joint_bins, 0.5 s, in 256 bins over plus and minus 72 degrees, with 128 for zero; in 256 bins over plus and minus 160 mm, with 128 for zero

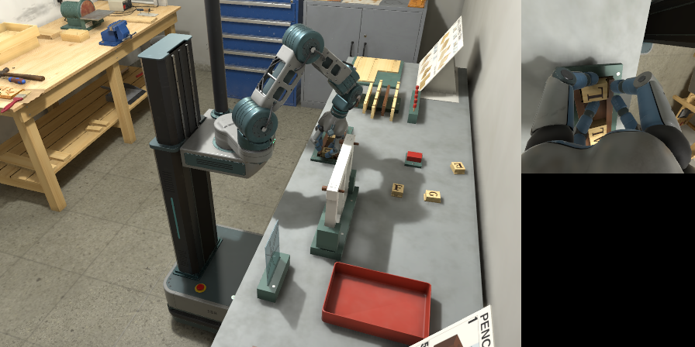R joints 42 -88 31 112 -18 47 -79, 347 168 843, -28 1 -96, -69 69 22, 37, tips 0 -36 158, 18 0 153, 0 21 153, -37 0 158. Torso joints 578. Base. Camera 608 -1211 1758, -28 75 -60, 94 33 -3

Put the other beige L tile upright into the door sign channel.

128 128 128 128 128 128 128 112 128 120 128 147 128 131 128 145 131 121 128 127 128 128 128 128
